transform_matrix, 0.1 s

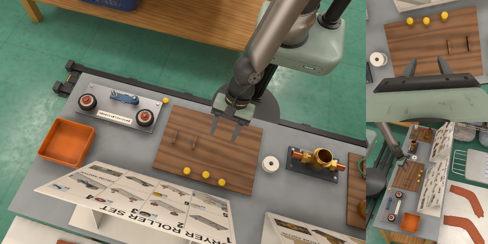R 522 -127 67, 42 -4 -91, -7 -100 1, 55. Camera 887 -168 843, -42 -10 -90, -30 95 3
matrix: 0.905 -0.074 0.419 0.522 -0.063 -0.997 -0.038 -0.127 0.421 0.008 -0.907 0.067; gripper: 0.055

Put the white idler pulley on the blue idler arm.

matrix: 0.906 0.057 0.419 0.530 0.050 -0.998 0.028 -0.072 0.420 -0.004 -0.908 0.067
